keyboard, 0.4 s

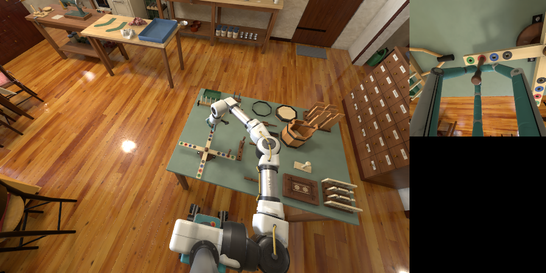R 58 953 654, -7 98 21, -84 5 -54, 10, tips 0 -8 199, 9 6 199, -13 8 199. Base. Camera 1909, 0 86 52, 100 0 0

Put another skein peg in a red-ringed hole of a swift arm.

> r28 s1 z11 thumb 0 -9 0 index 6 4 0 middle -6 4 0
